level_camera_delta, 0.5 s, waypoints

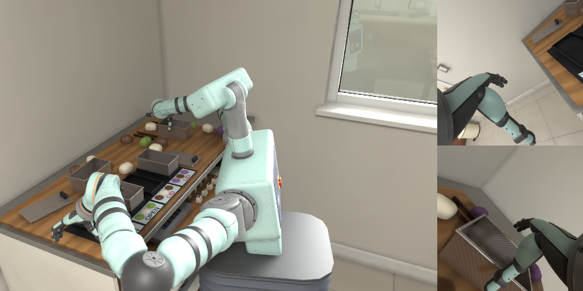R -227 758 1686, 12 94 32, 32 -34 88, 81, tips 13 -24 95, 18 101 96, 3 102 98. L -366 666 732, 0 100 0, 99 0 -14, 81, tips 13 20 98, 17 -98 99, 3 -99 100. Base. Camera 849, 0 47 88, 100 1 0

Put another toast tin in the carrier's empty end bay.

R501530500500500500500t500503502i500497502m500497502 L500500500t500501500i500500499m500500500 B500500500
